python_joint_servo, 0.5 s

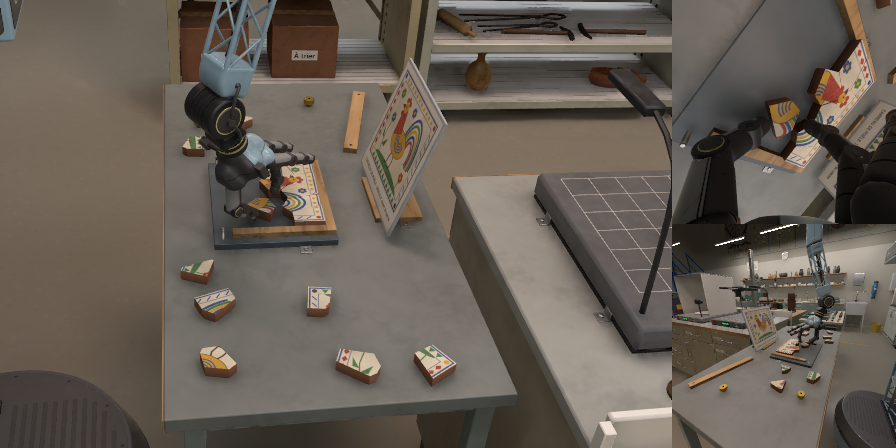R joints -10 78 -3 119 -22 -42 -9, 561 120 56, 35 27 -90, 71 55 44, 46, tips 0 -31 176, 30 126 155, 0 38 178, -30 127 155. Torso joints 855. Base. Camera 351 -1277 1013, 21 79 -58, 98 -21 7
arm.servo_j([-0.167, 1.359, -0.046, 2.075, -0.381, -0.742, -0.149])
arm.gripper.move(0.046)
arm.move_thumb(0.000, -0.031, 0.176)
arm.move_index(0.030, 0.126, 0.155)
arm.move_middle(0.000, 0.038, 0.178)
arm.move_ring(-0.030, 0.127, 0.155)
torso.move(0.855)
base.move(0.000, 0.000, 0.000)

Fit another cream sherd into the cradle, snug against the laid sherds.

arm.servo_j([-0.187, 1.350, -0.026, 2.021, -0.366, -0.678, -0.131])
arm.move_thumb(0.000, -0.031, 0.175)
arm.move_index(0.030, 0.125, 0.156)
